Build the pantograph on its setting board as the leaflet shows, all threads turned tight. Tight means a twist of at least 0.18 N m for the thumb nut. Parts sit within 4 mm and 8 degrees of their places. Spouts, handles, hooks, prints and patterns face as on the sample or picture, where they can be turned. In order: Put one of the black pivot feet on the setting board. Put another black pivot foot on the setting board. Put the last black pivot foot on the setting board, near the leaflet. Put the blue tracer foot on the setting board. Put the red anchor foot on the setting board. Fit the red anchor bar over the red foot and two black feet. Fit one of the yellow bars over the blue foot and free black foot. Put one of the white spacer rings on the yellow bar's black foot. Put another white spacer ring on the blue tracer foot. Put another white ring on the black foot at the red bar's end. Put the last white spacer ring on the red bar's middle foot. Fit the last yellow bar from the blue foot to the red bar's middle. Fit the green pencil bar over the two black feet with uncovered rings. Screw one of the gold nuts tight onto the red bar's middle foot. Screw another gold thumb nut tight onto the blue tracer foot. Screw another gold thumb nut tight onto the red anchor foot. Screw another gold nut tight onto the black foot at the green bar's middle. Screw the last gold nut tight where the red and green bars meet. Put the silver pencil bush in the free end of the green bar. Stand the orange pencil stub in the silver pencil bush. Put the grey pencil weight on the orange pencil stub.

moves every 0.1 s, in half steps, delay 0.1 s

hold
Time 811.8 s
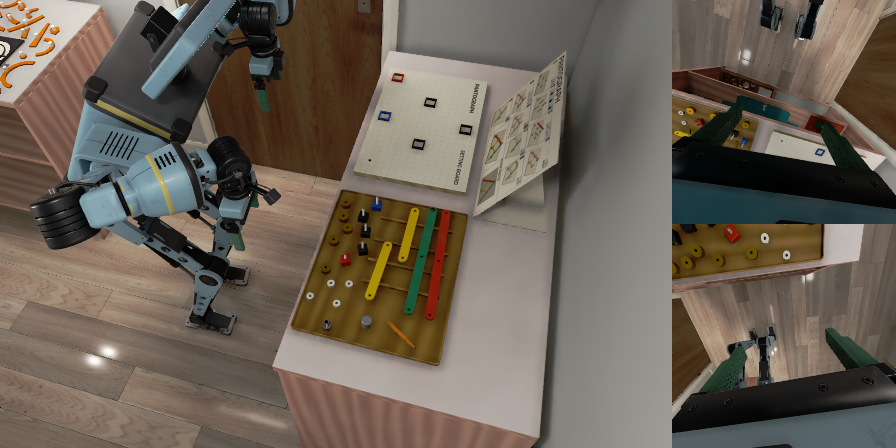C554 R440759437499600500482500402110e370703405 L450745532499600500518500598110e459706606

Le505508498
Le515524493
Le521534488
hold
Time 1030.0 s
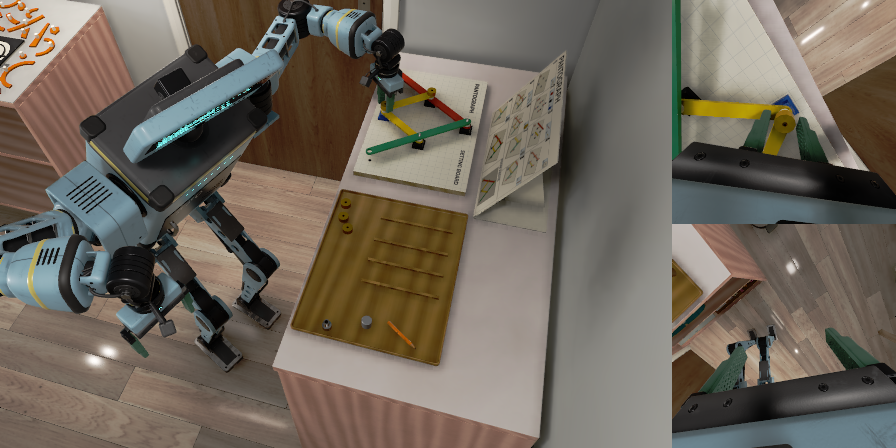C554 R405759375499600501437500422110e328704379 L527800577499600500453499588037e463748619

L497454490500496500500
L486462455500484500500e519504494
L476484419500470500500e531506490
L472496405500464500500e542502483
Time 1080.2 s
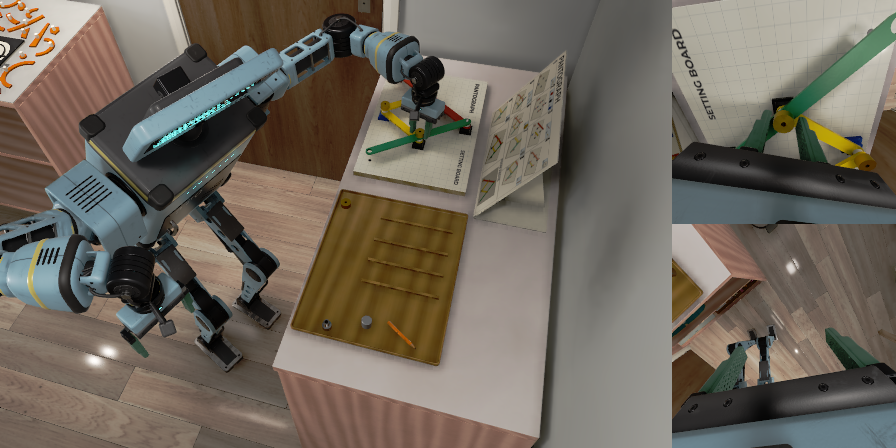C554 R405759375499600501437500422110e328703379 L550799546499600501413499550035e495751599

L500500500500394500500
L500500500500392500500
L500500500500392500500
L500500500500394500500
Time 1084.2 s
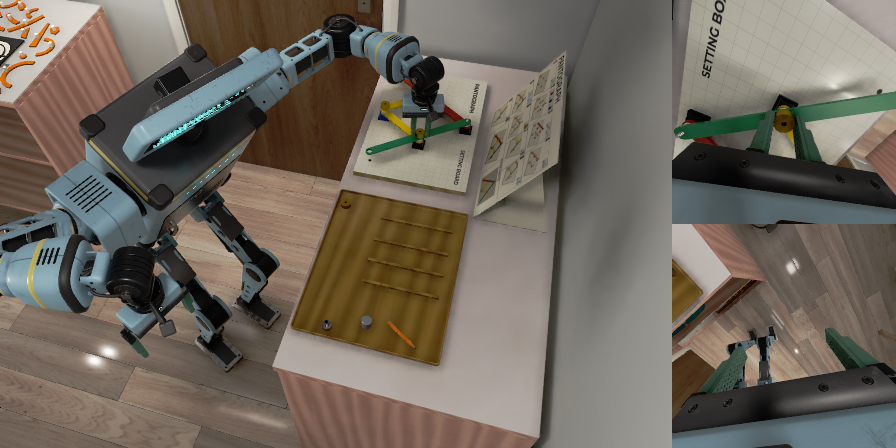C554 R405759375499600501437500422110e328703379 L550799546499600501401499516027e495751599

L500500500500608500500
L500500500500608500500
L500500500500610500500
L500500500500608500500
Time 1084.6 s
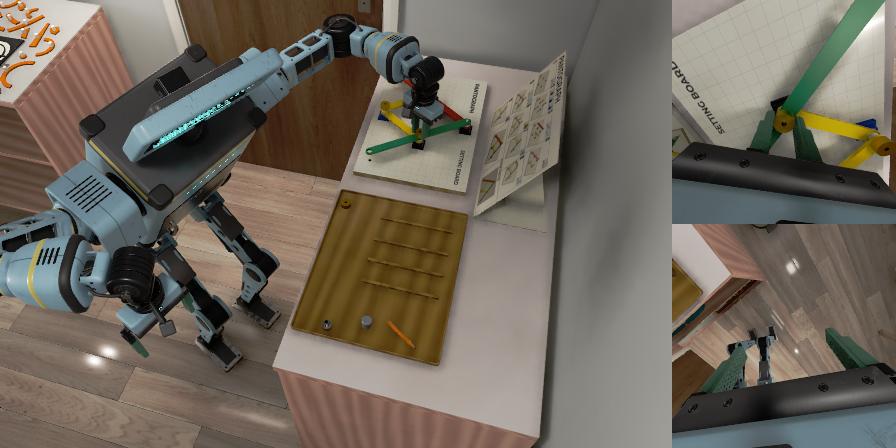C554 R405759375499600501437500422110e328703379 L550799546499600500444499583027e495751599

L500500500500610500500
L500500500500608500500
L500500500500610500500
L498500499500604500500
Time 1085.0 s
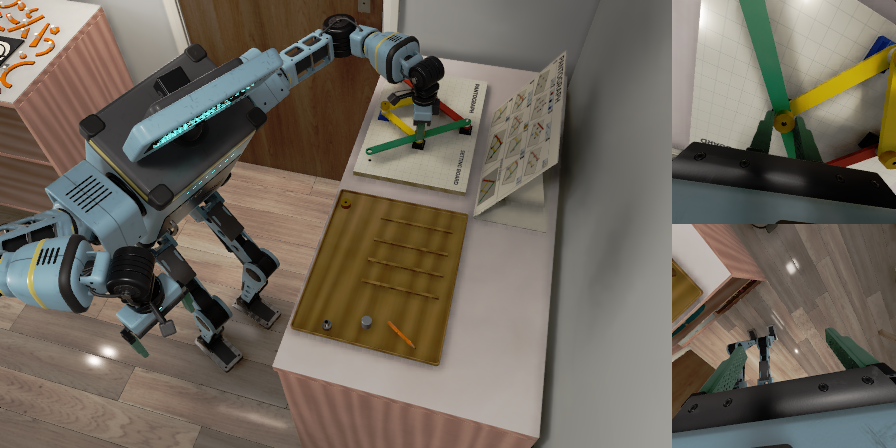C554 R405759375499600501437500422110e328703379 L550799546499600500522500597027e495751599

L498500499500564500500
L500500500500522500500
hold
hold
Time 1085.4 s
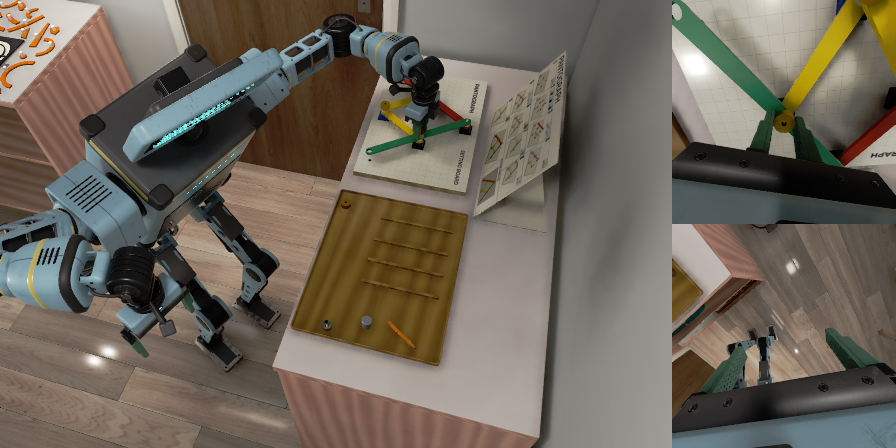C554 R405759375499600501437500422110e328703379 L550799546499600500558500582027e495751599

L500500500500496500510
L500500500500486500508
L500500500500450500500
L500500500500412500500
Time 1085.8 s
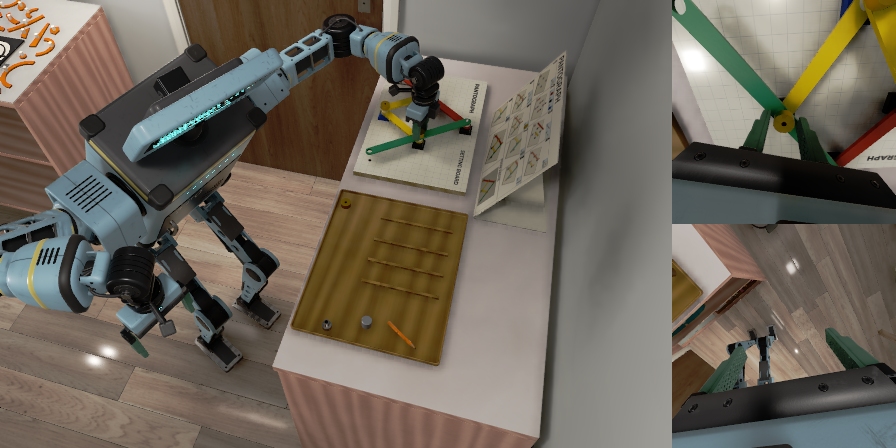C554 R405759375499600501437500422110e328703379 L550799546499600500550500587035e495751599

L500500500500396500500
L500500500500394500500
L500500500500394500500
L500500500500394500500
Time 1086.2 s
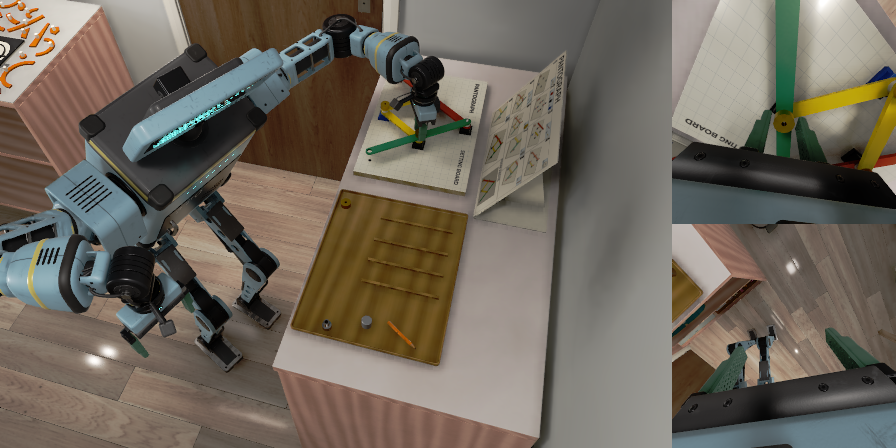C554 R405759375499600501437500422110e328703379 L550799546499600501476499597035e495751599

L500500500500394500500
L500500500500394500500
L500500500500392500500
L500500500498392499500
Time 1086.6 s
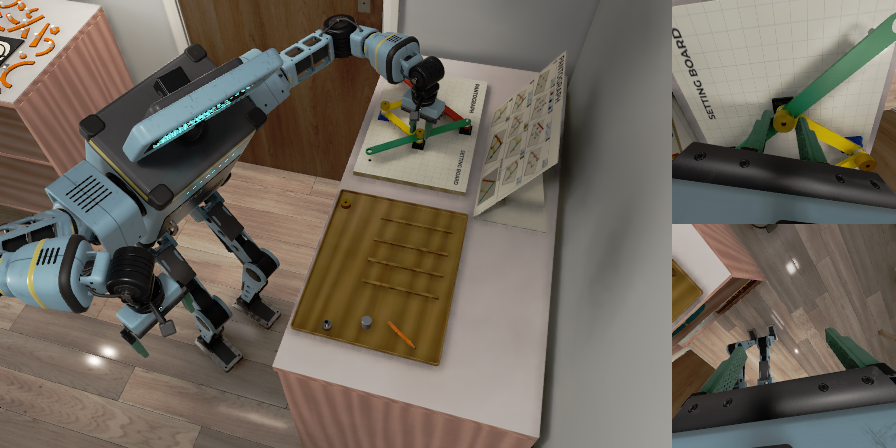C554 R405759375499600501437500422110e328703379 L550799546499600501413499550035e495751599

L500500500498392499500
L500500500500394500500
L500500500500394500500
L500500500500394500500
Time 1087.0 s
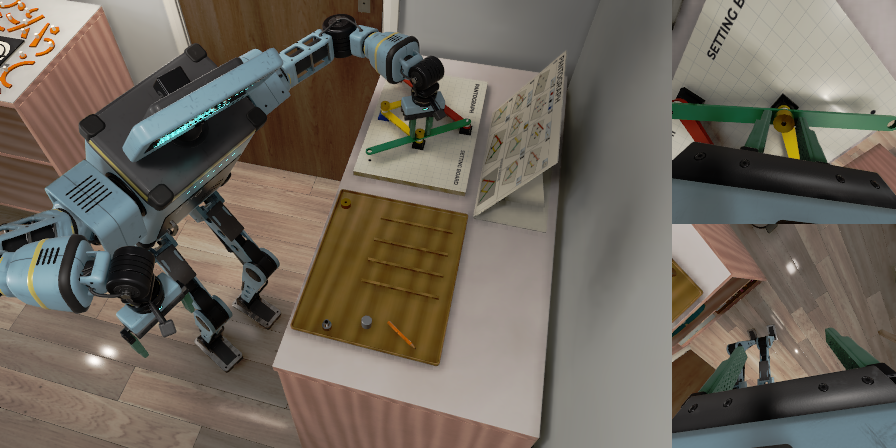C554 R405759375499600501437500422110e328703379 L550799546499600500404499472035e495751599

L500500500500392500500
L500500500500394500500
L500500500500392500500
L500500500500394500500
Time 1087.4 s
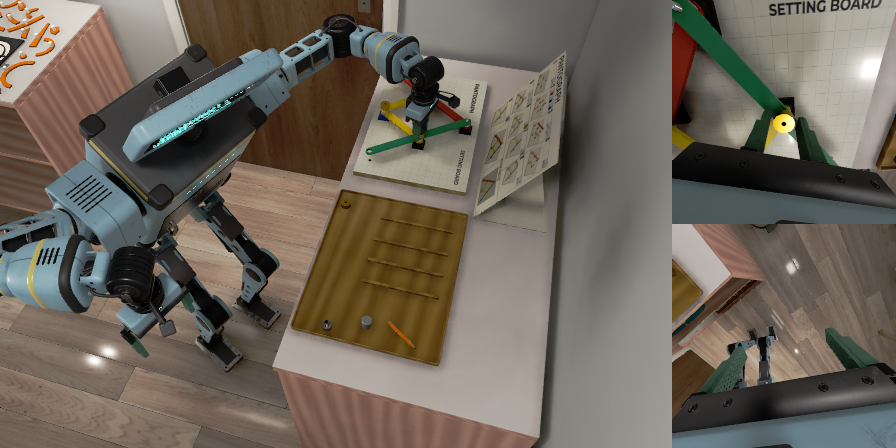C554 R405759375499600501437500422110e328703379 L550799546499600500454500411035e495751599

L500500500500394500500
L500500500500394500500
L500500500500392500500
L500500500500394500500
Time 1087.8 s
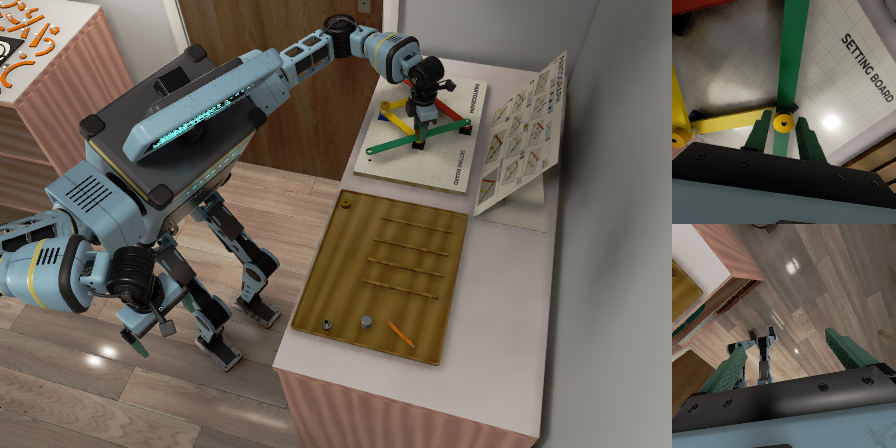C554 R405759375499600501437500422110e328703379 L550799546499600501532501405035e495751599

L500500500500394500500
L500500500500392500500
L500500500500392500500
L500500500500394500500
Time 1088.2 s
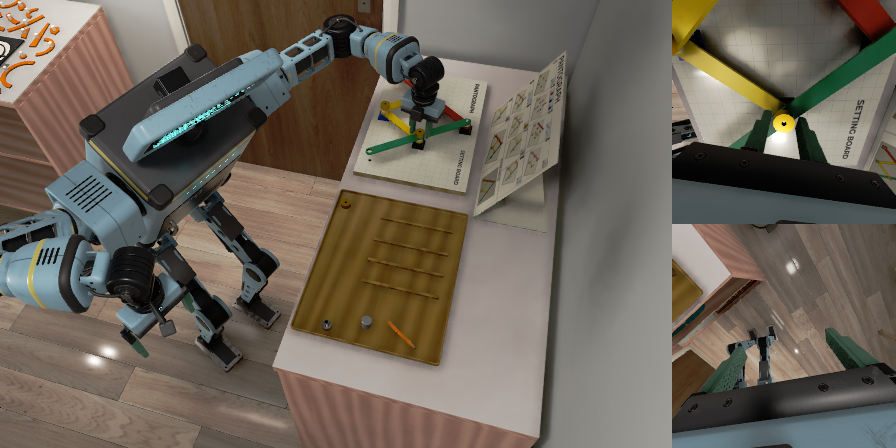C554 R405759375499600501437500422110e328703379 L550799546499600501591501458035e495752599

L498500499500394500500
L500500500500398500489
L500500500500426500500
L500502500500468500500
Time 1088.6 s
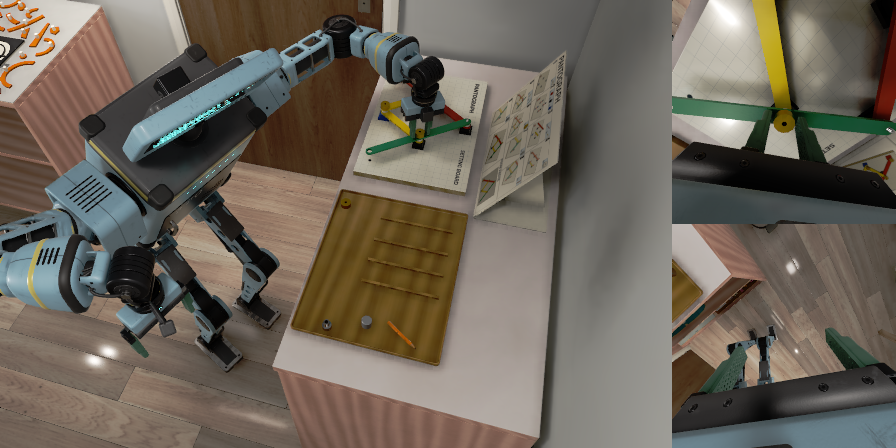C554 R405759375499600501437500422110e328703379 L550799546499600501595500531027e495752599

L500502500500530500500
L500502500500582500500
L500502500500604500496
L500502500500610500500
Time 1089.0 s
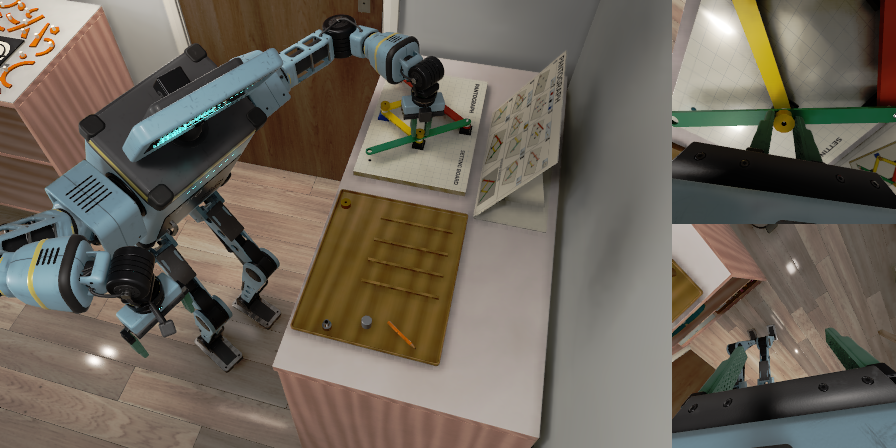C554 R405759375499600501437500422110e328703379 L550799546500600501600500499027e495752599

L500502500500610500500
L500502500500610500500
L500502500500610500500
L500502500500610500500
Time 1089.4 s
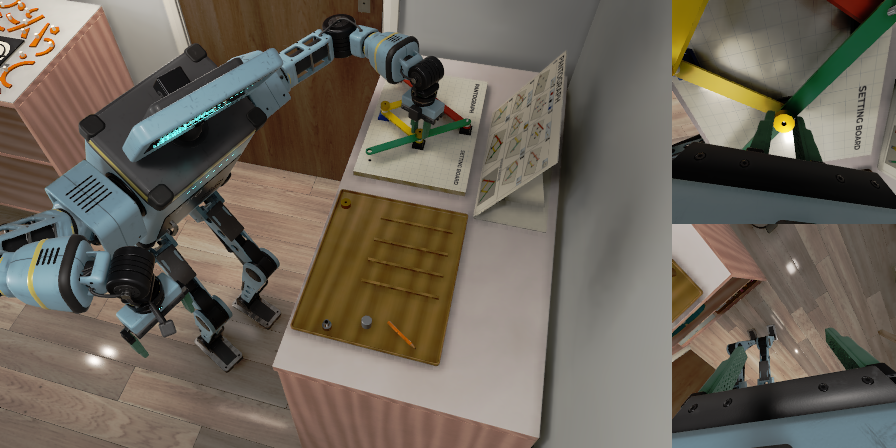C554 R405759375499600501437500422110e328703379 L550799546500600501568501427027e495751599

L500502500500610500500
L500502500500608500500
L500502500500610500500
L500502500500612500500
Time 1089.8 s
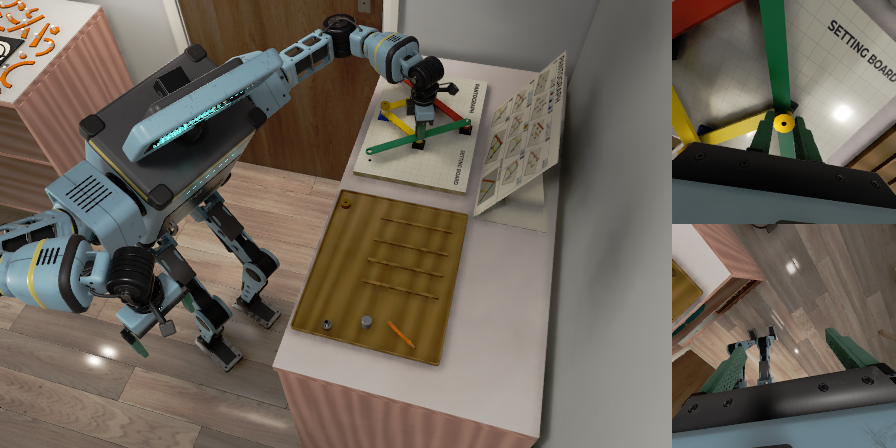C554 R405759375499600501437500422110e328703379 L550799546500600500493500400027e495751599

L500502500500610500500
L500502500500610500500
L500502500500610500500
L500502500502608501500
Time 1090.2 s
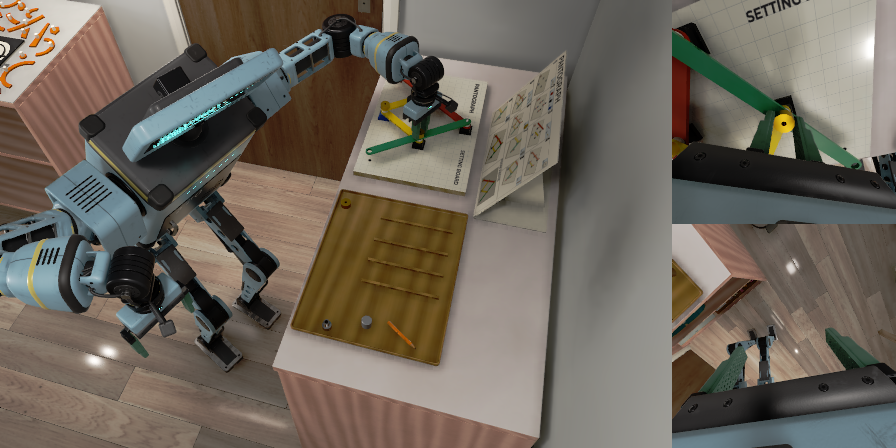C554 R405759375499600501437500422110e328703379 L550799546500600500421500438027e495751599

L500502500502610501500
L500502500500610500500
L500502500500608500500
L500502500500610500500
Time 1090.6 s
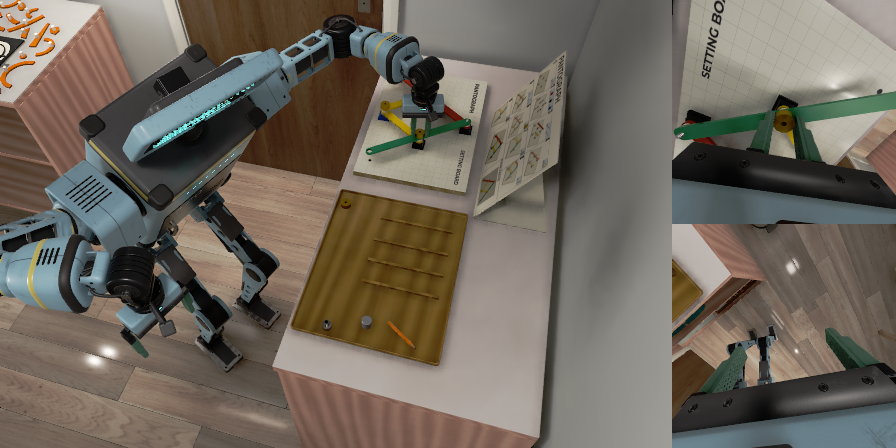C554 R405759375499600501437500422110e328703379 L550799546499600500401499515027e495752599

L500502500500610500500
L500502500500610500500
L500502500500608500500
L500502500500608500500
